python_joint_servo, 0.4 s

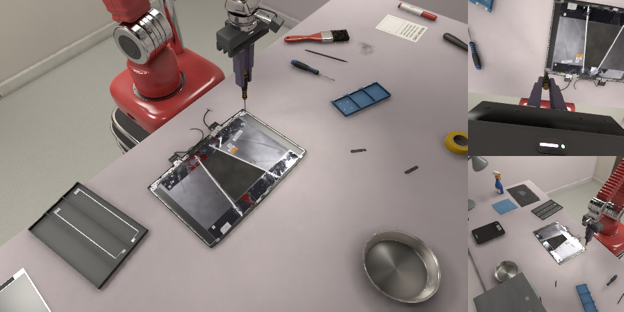R joints -12 -10 129 0 63 -165, 343 71 134, -4 -1 -100, -4 -100 1, 17. Camera 797 -412 720, -43 39 -82, 74 67 -6
arm.servo_j([-0.215, -0.174, 2.255, 0.001, 1.099, -2.886])
arm.gripper.move(0.017)

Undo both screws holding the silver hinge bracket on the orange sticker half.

arm.servo_j([-0.205, -0.183, 2.243, 0.017, 1.117, -2.533])
arm.gripper.move(0.008)
